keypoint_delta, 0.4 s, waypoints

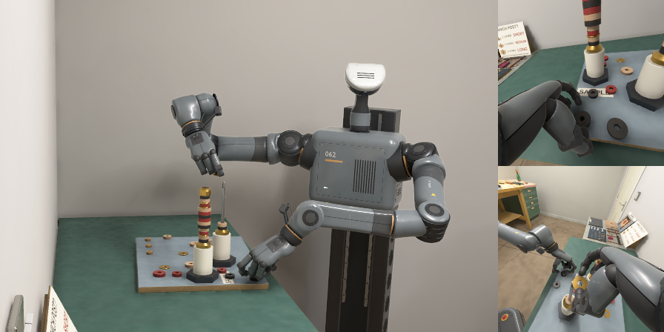R -72 374 1844, 41 91 11, 12 7 -99, 14, tips 17 25 108, 26 65 109, 6 45 63, -14 43 56. L 44 618 1717, -22 90 37, 78 -7 62, 28, tips 17 -16 108, 27 -77 109, 6 -44 75, -13 -40 67. Camera 648, 1 18 98, 100 -4 0

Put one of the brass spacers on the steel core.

R515510495502500497502499506t501502498i500496498m500500502r500500502 L500500500503500503496501497t500501500i500500500m500500500r500500500
